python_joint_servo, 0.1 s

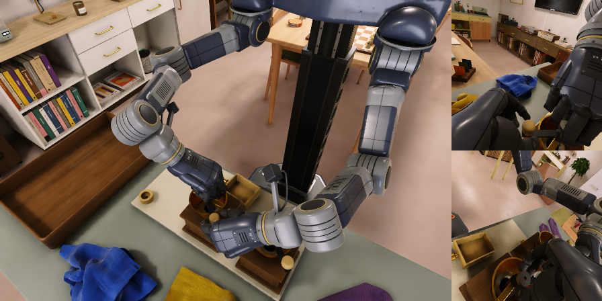R joints 13 88 -72 41 112 -94 -80, 574 -43 976, 0 0 -100, -36 93 0, 20, tips 15 28 125, 24 63 125, 6 63 126, -10 40 66, -21 39 60. L joints 10 59 -22 55 69 -81 4, 620 14 972, -35 -66 -67, -89 46 1, 16, tips 15 -25 125, 16 -69 126, 6 -43 74, -10 -40 66, -21 -39 59. Torso joints 528. Base. Camera 855 217 1515, -56 -40 -73, -55 84 -4
right.servo_j([0.219, 1.531, -1.263, 0.710, 1.951, -1.642, -1.394])
right.gripper.move(0.020)
right.move_thumb(0.015, 0.028, 0.125)
right.move_index(0.024, 0.063, 0.125)
right.move_middle(0.006, 0.063, 0.126)
right.move_ring(-0.010, 0.040, 0.066)
right.move_little(-0.021, 0.039, 0.060)
left.servo_j([0.174, 1.030, -0.377, 0.961, 1.212, -1.409, 0.068])
left.gripper.move(0.016)
left.move_thumb(0.015, -0.025, 0.125)
left.move_index(0.016, -0.069, 0.126)
left.move_middle(0.006, -0.043, 0.074)
left.move_ring(-0.010, -0.040, 0.066)
left.move_little(-0.021, -0.039, 0.059)
torso.move(0.528)
base.move(0.000, 0.000, 0.000)

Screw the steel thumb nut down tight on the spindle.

right.servo_j([0.369, 1.498, -1.278, 0.988, 1.884, -1.410, -0.991])
right.gripper.move(0.005)
right.move_thumb(0.015, 0.035, 0.123)
right.move_index(0.024, 0.060, 0.125)
right.move_middle(0.006, 0.059, 0.124)
right.move_ring(-0.010, 0.040, 0.065)
right.move_little(-0.021, 0.039, 0.059)
left.servo_j([0.174, 1.030, -0.377, 0.962, 1.212, -1.410, 0.069])
left.gripper.move(0.015)
left.move_index(0.015, -0.068, 0.126)
left.move_ring(-0.010, -0.041, 0.066)
left.move_little(-0.021, -0.040, 0.059)
